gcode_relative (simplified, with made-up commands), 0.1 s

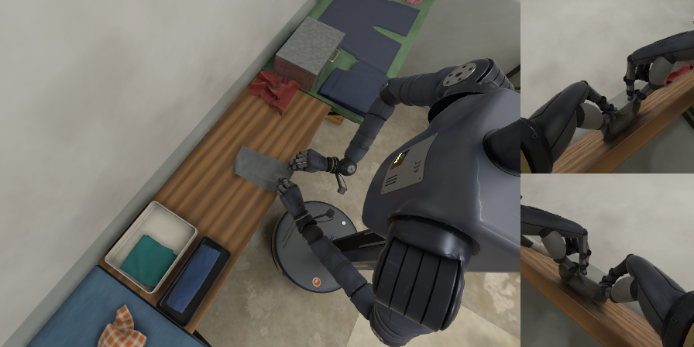R 346 -54 56, 76 42 -50, 44 24 87, 0, tips 15 38 126, 23 50 126, 7 51 126, -10 40 61, -21 40 55. L 346 17 56, 77 -41 -49, -44 23 -87, 0, tips 16 -38 125, 26 -47 125, 9 -50 126, -10 -40 62, -21 -40 55. Base. Camera 305 348 876, 15 -35 -92, -85 -52 7

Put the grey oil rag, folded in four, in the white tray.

T1 G91 G1 X4.5 Y-0.2 Z10.8
T2 G91 G1 X4.7 Y0.1 Z10.8 A0.0 B0.3 C0.0 S0.0
